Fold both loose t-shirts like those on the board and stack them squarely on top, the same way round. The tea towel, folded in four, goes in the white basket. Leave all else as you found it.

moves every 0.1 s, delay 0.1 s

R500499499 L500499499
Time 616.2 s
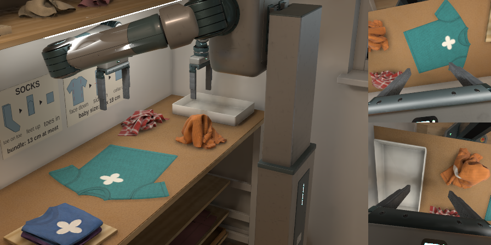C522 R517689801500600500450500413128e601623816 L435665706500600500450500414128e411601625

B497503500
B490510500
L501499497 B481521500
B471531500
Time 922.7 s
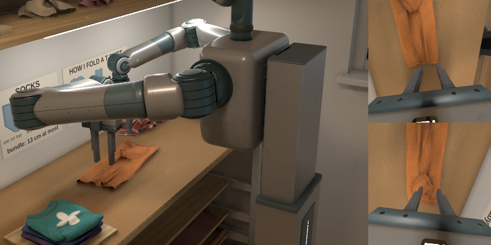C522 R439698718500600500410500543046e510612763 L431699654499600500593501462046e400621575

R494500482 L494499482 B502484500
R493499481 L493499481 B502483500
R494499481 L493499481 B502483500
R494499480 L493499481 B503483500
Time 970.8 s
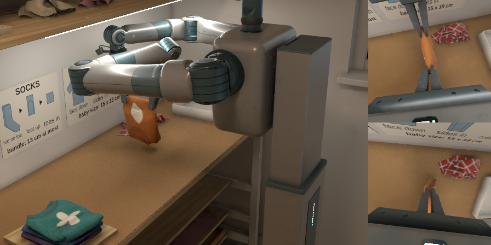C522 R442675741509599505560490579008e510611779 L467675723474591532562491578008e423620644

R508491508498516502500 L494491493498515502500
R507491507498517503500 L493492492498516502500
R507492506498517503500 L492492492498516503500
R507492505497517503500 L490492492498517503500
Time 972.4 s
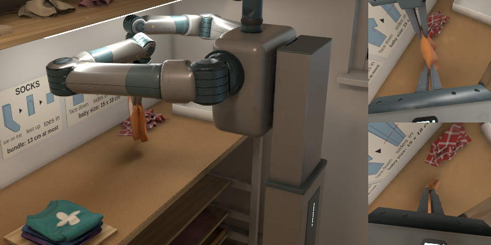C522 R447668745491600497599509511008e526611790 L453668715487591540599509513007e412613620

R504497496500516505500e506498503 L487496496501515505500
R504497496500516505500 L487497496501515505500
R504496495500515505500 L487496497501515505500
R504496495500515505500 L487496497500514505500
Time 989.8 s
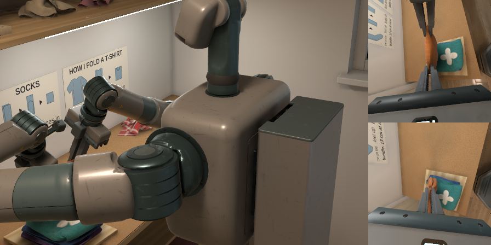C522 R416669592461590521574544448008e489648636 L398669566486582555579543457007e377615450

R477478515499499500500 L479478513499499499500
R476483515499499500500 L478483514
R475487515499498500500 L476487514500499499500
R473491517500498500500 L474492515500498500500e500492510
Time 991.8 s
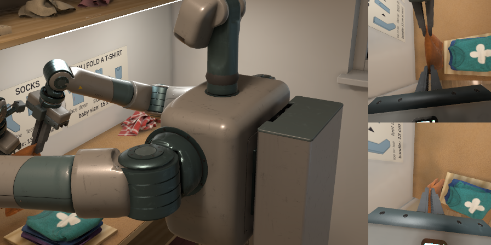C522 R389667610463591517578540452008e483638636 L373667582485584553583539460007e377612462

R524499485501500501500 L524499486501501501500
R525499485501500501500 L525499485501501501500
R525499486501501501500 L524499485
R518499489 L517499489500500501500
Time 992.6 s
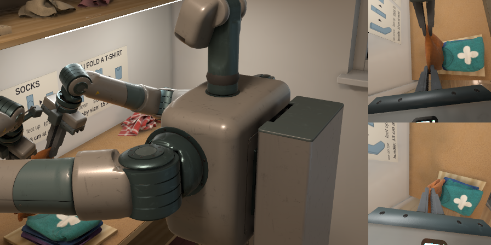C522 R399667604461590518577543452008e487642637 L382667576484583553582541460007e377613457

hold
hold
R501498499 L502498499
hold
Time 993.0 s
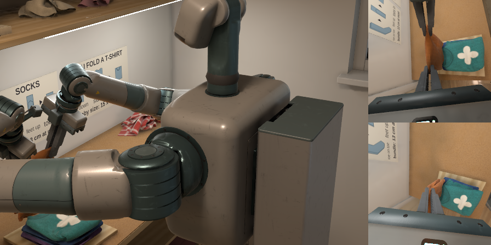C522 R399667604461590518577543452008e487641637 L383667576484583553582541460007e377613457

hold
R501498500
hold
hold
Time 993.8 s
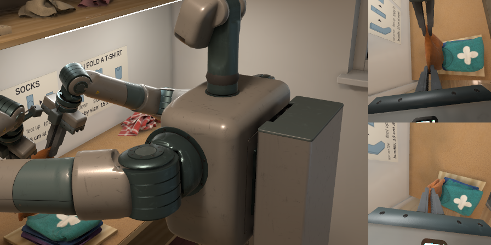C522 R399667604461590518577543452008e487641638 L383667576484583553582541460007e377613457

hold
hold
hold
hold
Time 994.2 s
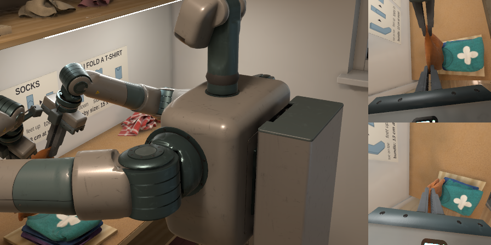C522 R399667604461590518577543452008e487641637 L383667576484583553582541460007e377613457

hold
R505499497 L505499497
R509499494 L509499495501500501500
R514499491500501501500 L514500492
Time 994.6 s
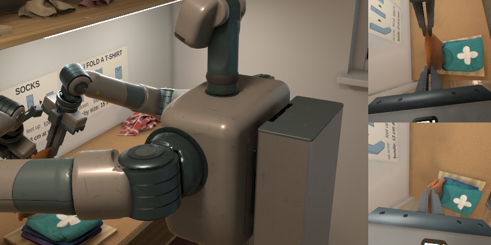C522 R400667603461590518577543452008e487642638 L384667576484583554582541460007e377613457

R516500490 L516501490501501501500
R518501489501501502500 L517502489501501501500
R519503488 L517503488501501501500
R520504487e506505502 L519503488501501502500
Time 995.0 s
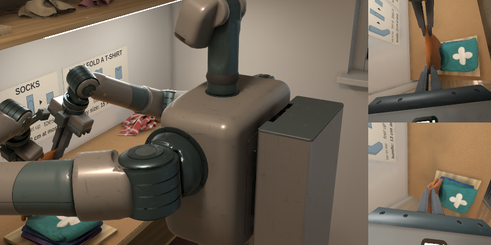C522 R406668600460589519575544452008e489644638 L389668573483582555581543460007e377614454

R521504487500501501500 L520504488
R521506486 L521506488501501501500e500504494
R522509486501501501500 L521509487
R522512486 L521512486501501501500
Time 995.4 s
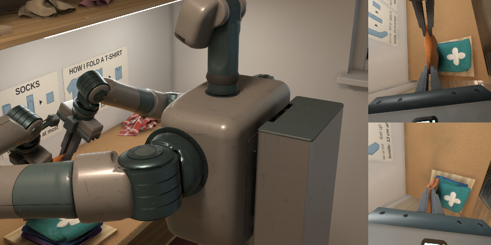C522 R412670595459589520574545451008e492646638 L396670569483581556580545460007e377616452

R522514486 L521515486
R522515486500501501500 L521516487
R521517486 L520517488500501501500
R520518487500502501500 L520518488
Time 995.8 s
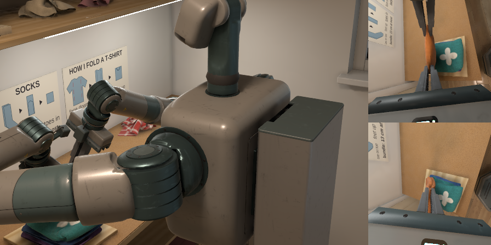C522 R419674591458588521574546451008e493649638 L402675565482581557580545460007e377619450

R519519488 L518519488501501501500
R518519488e508523492 L517519488
R518520488501501500500e509527489 L516520489501501501500
R516520489501501501500e510529488 L515520490
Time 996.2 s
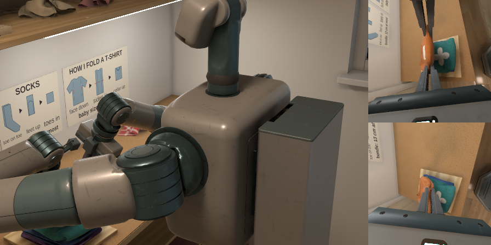C522 R426682587458588521573547450008e497658635 L408682560482580557579547460007e378627448

R514520491e511525490 L513520492500501501500
R511520493501501501500e511521492 L511521493
R509520494 L509520494501501501500
R507519495501500501500 L508519495501500501500
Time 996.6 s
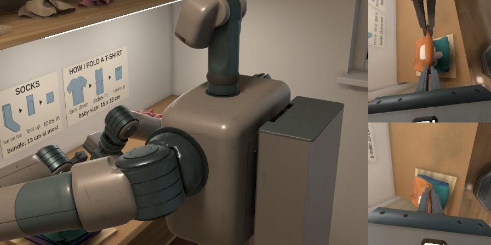C522 R429688584457587523572548450008e500665633 L411689558482580558578547459007e379631448

R506518496 L506518496e503513497
R505516497 L505516497501500501500
R504514498500500501500 L504514498
R503509498 L503509498
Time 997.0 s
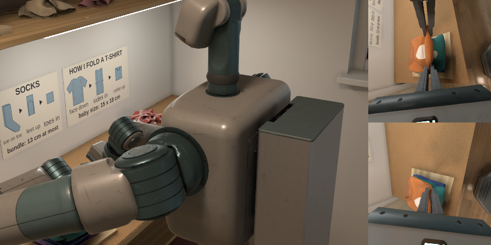C522 R431695583457587523572549450008e504669632 L413695557481579559578549460007e380636447

hold
R501500499
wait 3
L500499500
R500500500 L500500500
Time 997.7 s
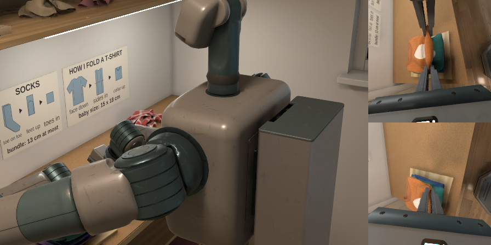C522 R431697583456587523571549450008e505670631 L414697557481579559577549460007e381638446

hold
hold
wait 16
R501500499501501501500 L500499500500500501500
R500501500 L500500500
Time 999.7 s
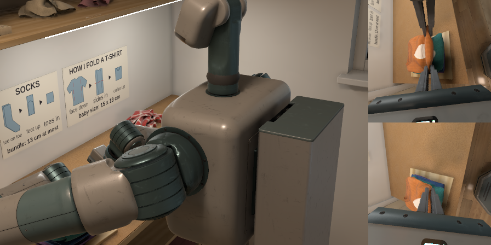C522 R431697583456587523571549450008e505670631 L414697557481579559577549460007e381638446

R500502500 L500501500500499501500
R500502501501500501500 L500502500500499501500
R500503501502500502500 L499502500500499502500
hold
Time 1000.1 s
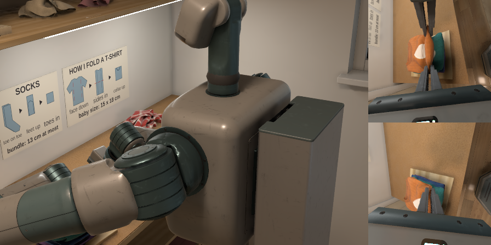C522 R431698583455586524571551450008e506671631 L413698557480579559577549460007e381639447

hold
L501500499
hold
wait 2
R501499499500500500504 L501499500500500500504
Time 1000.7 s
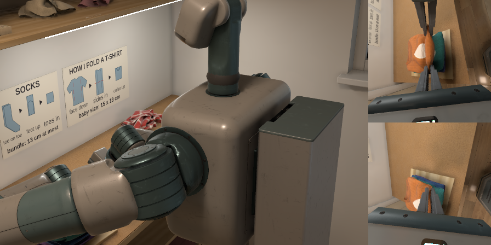C522 R431698583454585526570552451008e506671631 L413698557479578559577550460007e381640447

hold
hold
R500499500500500500497
L501499499
hold
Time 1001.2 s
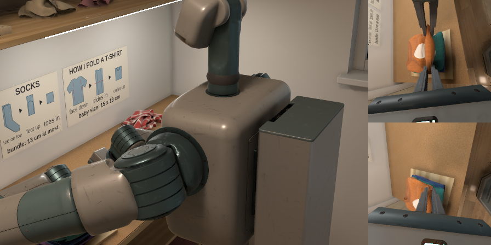C522 R431698583454585525570552451010e506671631 L413698557479578558577550460012e381640447

R501499499500500500513 L501499499500500500511
hold
hold
hold
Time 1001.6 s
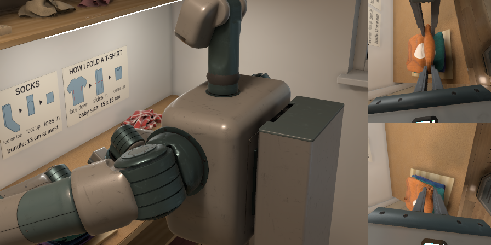C522 R431698583454585525570552451023e506671631 L413698557479578558577550460012e381640447

hold
hold
R501499500500500500511 L501499500500500500511
hold
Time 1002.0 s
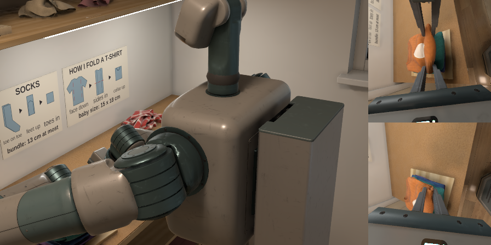C522 R431698583454585525570552451033e506671631 L413698557479578558577550460033e381640447

hold
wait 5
R504494497499500499500 L505494497500500499500
R507488495498499498500 L509489494499499498500
R509482493497498497500 L512482492498499497500
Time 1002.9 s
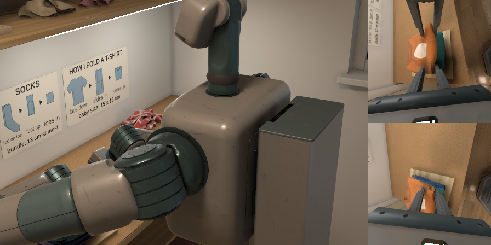C522 R431698583455586525570552451034e506671631 L413698557479579558577550460034e381639447

R510478494497497496500 L512478491497498496500
R508475495496496494500e487485505 L510474494497498495500
R505473498496495493500e485477509 L507472496496498493500
R502471499495495492500e483469512 L504470498496497492500
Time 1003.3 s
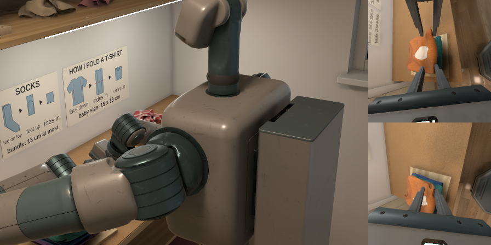C522 R434690581459589520575545451034e501666632 L417690554482581555580544461034e380633448

R500469501495495491500e482465513 L502469499495497491500
R498468501495495490500e481463512 L501469500495497491500
R496468502495495490500e483460513 L501469500494498491500
R494469504495495491500e486457514 L500470502495498491500
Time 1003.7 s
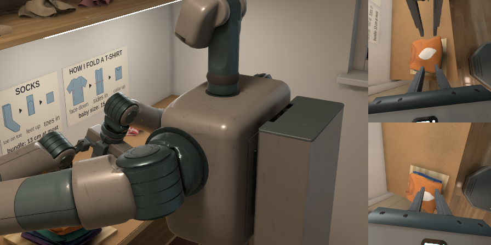C522 R434680581468594512582534454034e495654637 L417680554489586550586534461034e378624450

R492471506495496492500e490456515 L498472502495498492500
R491475507496496493500e493457514 L497475503496498493500
R491479506497497494500e495461512 L496478503497498494500
R494486504498498496500e498472509 L498486502
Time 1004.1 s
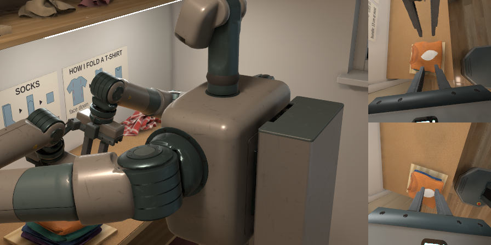C522 R431671583477597506587524457034e492639641 L417671555496589545589523462034e377616451

Re500486505 L499493501
R500497500
hold
hold
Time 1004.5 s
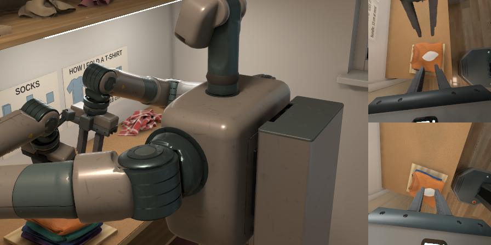C522 R429668584479598504588521457034e492635642 L416668556498590544590520462034e377615452

hold
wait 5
R507502495500498500500e503497503 L506502497499501499500
R513506491499496499500e506490506 L511506494499502499500
R519510487499495498500e507485508 L516510491498503498500
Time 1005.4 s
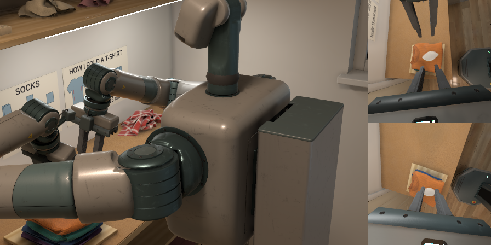C522 R430669584479598504589521458034e492635643 L417669555499590544590520462034e377615452

R522512485499494497500e507485508 L518513489498503498500
R525515483499493496500 L519515488498504497500
R525517483498492496500 L519518488498505497500
R525520482498492496500 L519520489498505496500e501511496
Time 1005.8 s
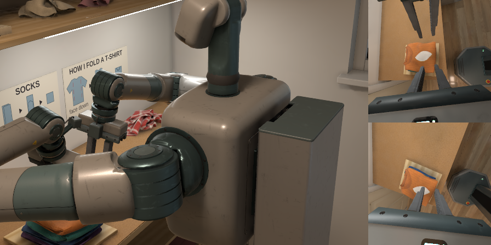C522 R438674578483599501593517466034e494632645 L423674551504591542589516457034e377619451

R523522484498492496500 L518522489498505496500
R521524486498491496500 L517524491498506496500
R517526489498491495500 L514526492497506496500
R513528492499493496500 L511528494497505496500
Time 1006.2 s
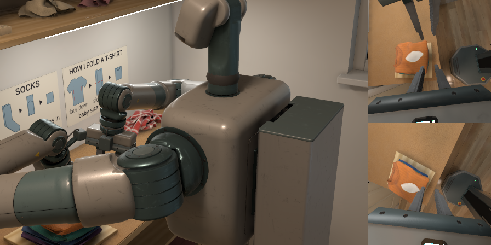C522 R446683573488599497596511475034e496637645 L429683548511592539586511451034e378624450

R509529494499496497500 L508528496497504496500
R507531495499499497500 L506530496498504497500
R506531496499501497500 L505531497498503497500
R506532497e509517498 L505531498498503497500
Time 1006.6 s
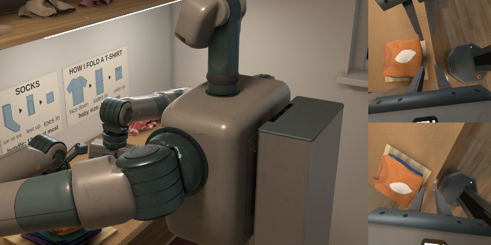C522 R448692572491600496597508478034e498642644 L431692547516592536584506447034e379629449

R505531498499501498500 L504531499498502497500
R504530499499501498500 L503529499499503498500
R503529500499501498500 L502528499499502498500
R502526500499501499500 L502525499499502498500e503511500
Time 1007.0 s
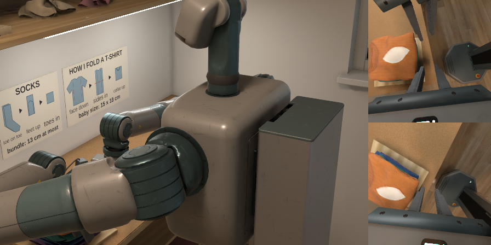C522 R449704571495600495597504477034e502650642 L432703547520592533583502444034e381637449

R502522500499501499500 L502522499
R502514499 L502514499
hold
L501501499500500500500
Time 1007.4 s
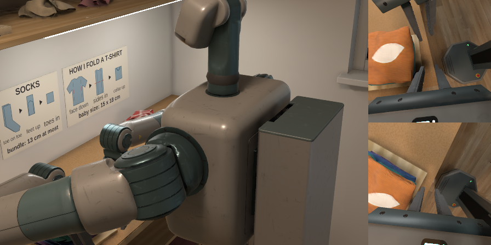C522 R450710571496600494597503476034e504653642 L432710547522592532582500443034e381639449

hold
hold
R499499501 L499499501
R497499502 L498499502
R496499503 L496499503
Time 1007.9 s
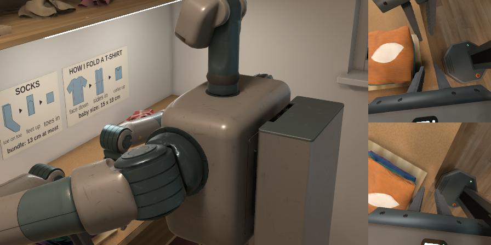C522 R449710572495600494597503476034e504653642 L432710547522592532582500443034e381639449

R495499503 L495499503500501500500
R494499504 L494499504
R494499504 L494499505
R493499505 L493499505
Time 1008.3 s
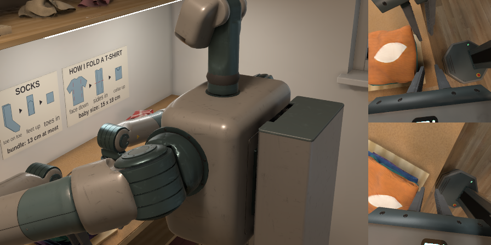C522 R447710573495600494597503476034e504652642 L430710549522592532582500442034e381639450

R493499505501500500500 L493499505
R493499505 L493499505
R494499504 L493499505
R494499504 L494498504
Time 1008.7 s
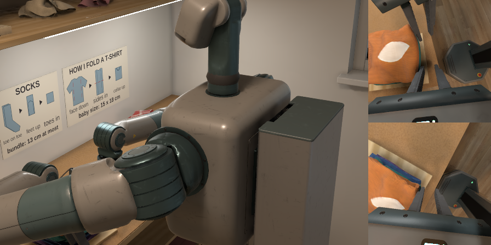C522 R444710575496600495597503476034e503652642 L427710550523592532582500442034e381638451

R495499504 L494498504
R495499504 L495499504
R496499503500501499500 L496500503
R497499502 L498500502
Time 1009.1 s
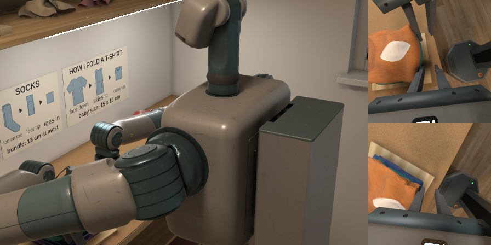C522 R443710576496600495597503476034e502651642 L425709552522592532582500442033e381638451

hold
hold
hold
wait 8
R509495495500500501500 L508496494
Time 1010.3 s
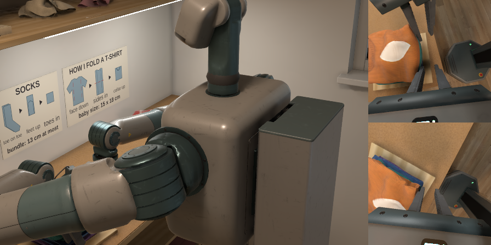C522 R442710576497600495597502475034e502651642 L425709552522592532582500442033e381638451

R516490490500499501500 L515491490
R518483489500498501500 L516485488
R513477492501495500500e494487503 L512478491498498501500
R507468497502492499500 L505469494496496502500
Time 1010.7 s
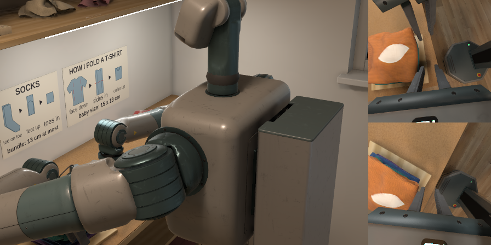C522 R447705574495600495597503477034e502650643 L429705549522592532582500443034e380637450

R503460499503489498500 L502460496494495503500
R501453501503487498500 L499453497493494503500e493464518
R500450502503486498500e479458504 L499450498493493504500e494459520
R500454503503484498500e482453505 L498454498493493504500
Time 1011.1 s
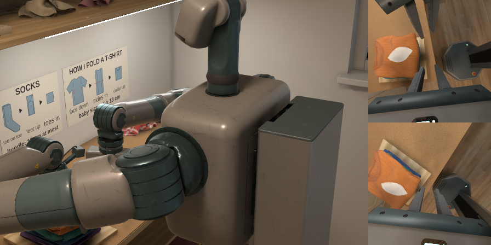C522 R447691574498600498600502491034e496640644 L429691548517595526586499449034e378626455

R499461504503482498500e486456505 L498461497493492504500
R498468505502480499500e492466504 L496468497493492503500
R497473508501478499500e498467506 L494473498493492502500
R496475511500477500500e503467507 L491475498493492502500
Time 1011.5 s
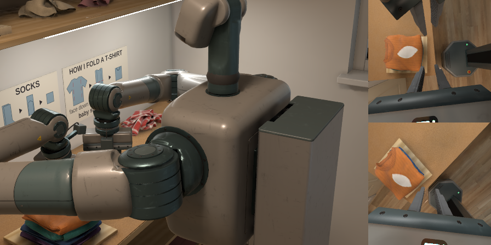C522 R446679576499600500599501514034e493626645 L427679547511597520590499457034e377615461

R495477514500477500500e506471507 L489477498493492502500
R494478516500478500500e508479507 L486478497493492503500
R494480518500478500500e509485506 L483480497494492503500
R494483519500478500500 L482484497494492503500
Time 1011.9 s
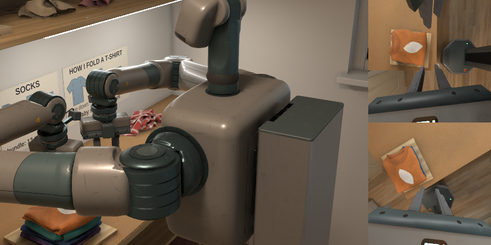C522 R444672581500600500592500540034e495617648 L423672547506599513594498466034e378607464

R493485521500479500500 L480486497494492502500
R493488522501480500500 L480488497494493502500
R492490522501481500500 L480490497494493502500
R493493521500482500500 L481492497495494503500
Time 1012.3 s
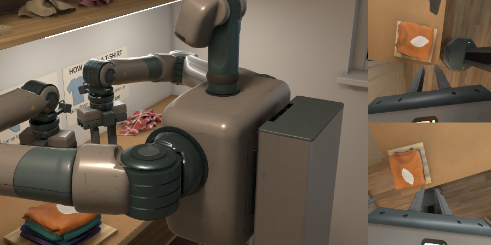C522 R442667589500600500579500561034e499614650 L415667546503600506597498475034e378603465

R493494520500484500500 L481495497496494503500
R494496519500486501500 L483496497496495502500
R495497516501488501500 L485498497497496501500
R496498511501492501500 L490498497498497501500
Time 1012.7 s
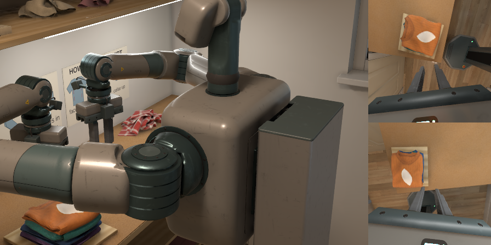C522 R439666596499600500567501574034e502614651 L409666545501600501598499481034e378601465

L495499498499499501500
R500499500500499500500 L499499499
R501499499
hold
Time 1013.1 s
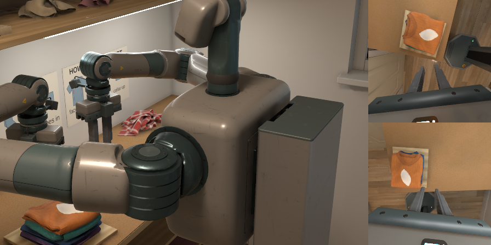C522 R439666597499600500564500576034e502614652 L408666545500600500598500482034e378600466

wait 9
R501504499e499504499 L501504499e500505500
R501512499e499512499 L501512499e501512500
R501521499e499522499 L501521499e500523500
R500527499e499527499 L500527499e500528500
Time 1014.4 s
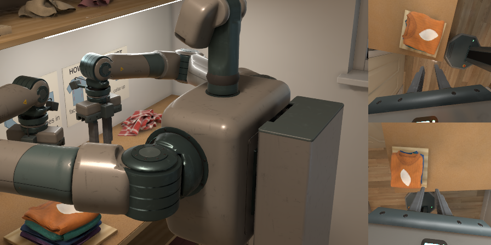C522 R439669597499600500565500576034e502617652 L408669545500600500598500482034e378604466

R500526499e499527499 L500526499e500528500
R500523499e499524499 L500523499e501524500
R501515499e498519499 L501515499e500519500
hold
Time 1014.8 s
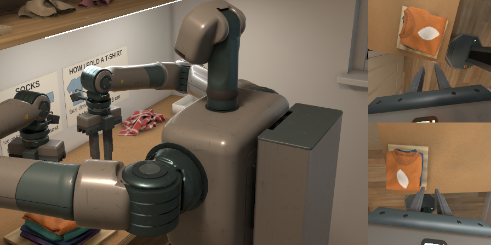C522 R439678597500600500565500576034e502625652 L408678545500600500598500482034e378612466

R501500499
L501499499
hold
hold
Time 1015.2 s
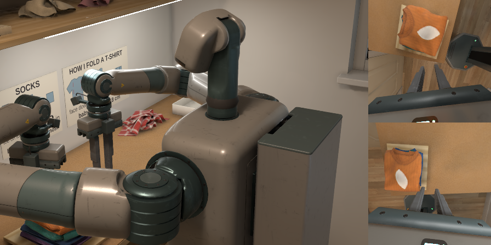C522 R439678597499600500565500576034e502626652 L408678545500600500598500482034e378613466

hold
B501498500
B502493500
B504487500
B507479500
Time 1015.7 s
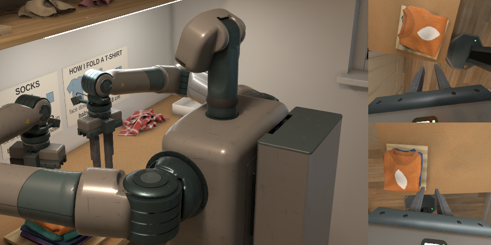C522 R439678599500600500565500576034e503626654 L408679547500600500598500482034e379613468

B509472500
B511465501
B513460501
B516454501
